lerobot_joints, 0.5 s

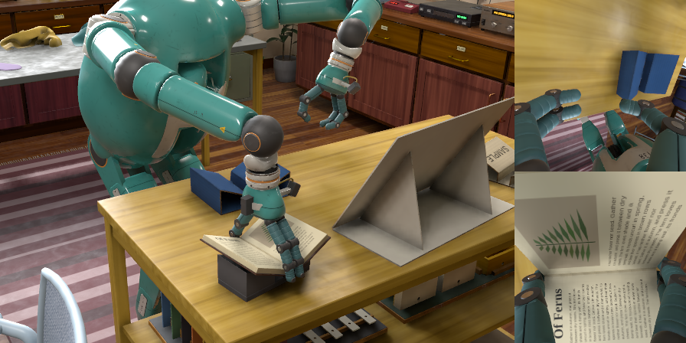R joints 108 55 -92 44 106 -77 16, 678 -354 46, 3 0 -100, 99 -10 3, 126, tips 0 -82 141, 12 82 142, -12 83 141. L joints 109 69 -77 111 -68 66 -42, 459 82 129, -10 -41 -91, -22 -88 42, 49, tips 0 34 130, 12 -32 131, -12 -32 131. Torso joints 387. Base. Camera 1357 -1132 687, -61 68 -41, 74 67 1
{"right_j1.pos": 108.3, "right_j2.pos": 55.2, "right_j3.pos": -92.5, "right_j4.pos": 43.5, "right_j5.pos": 106.0, "right_j6.pos": -76.5, "right_j7.pos": 16.4, "right_grip.pos": 100, "right_thumb_x.pos": 0.0, "right_thumb_y.pos": -82.0, "right_thumb_z.pos": 141.1, "right_index_x.pos": 11.5, "right_index_y.pos": 81.7, "right_index_z.pos": 141.8, "right_middle_x.pos": -11.5, "right_middle_y.pos": 82.7, "right_middle_z.pos": 141.3, "left_j1.pos": 108.5, "left_j2.pos": 69.2, "left_j3.pos": -76.6, "left_j4.pos": 111.0, "left_j5.pos": -68.0, "left_j6.pos": 65.5, "left_j7.pos": -42.3, "left_grip.pos": 39, "left_thumb_x.pos": 0.0, "left_thumb_y.pos": 33.6, "left_thumb_z.pos": 130.1, "left_index_x.pos": 11.5, "left_index_y.pos": -32.5, "left_index_z.pos": 131.2, "left_middle_x.pos": -11.5, "left_middle_y.pos": -32.4, "left_middle_z.pos": 131.1, "t1.pos": 386.6, "forward.pos": 0.0, "left.pos": 0.0, "turn_left.pos": 0.0}

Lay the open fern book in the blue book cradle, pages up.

{"right_j1.pos": 113.2, "right_j2.pos": 60.4, "right_j3.pos": -89.6, "right_j4.pos": 51.9, "right_j5.pos": 104.2, "right_j6.pos": -82.2, "right_j7.pos": 6.9, "right_grip.pos": 100, "right_thumb_x.pos": 0.0, "right_thumb_y.pos": -59.5, "right_thumb_z.pos": 148.9, "right_index_x.pos": 11.5, "right_index_y.pos": 64.8, "right_index_z.pos": 147.9, "right_middle_x.pos": -11.5, "right_middle_y.pos": 64.9, "right_middle_z.pos": 148.2, "left_j1.pos": 108.5, "left_j2.pos": 69.2, "left_j3.pos": -76.6, "left_j4.pos": 111.1, "left_j5.pos": -68.0, "left_j6.pos": 65.5, "left_j7.pos": -42.3, "left_grip.pos": 39, "left_thumb_x.pos": 0.0, "left_thumb_y.pos": 33.9, "left_thumb_z.pos": 129.4, "left_index_x.pos": 11.5, "left_index_y.pos": -32.8, "left_index_z.pos": 131.2, "left_middle_x.pos": -11.5, "left_middle_y.pos": -32.7, "left_middle_z.pos": 131.2, "t1.pos": 386.7, "forward.pos": -0.1, "left.pos": -0.1, "turn_left.pos": 0.0}
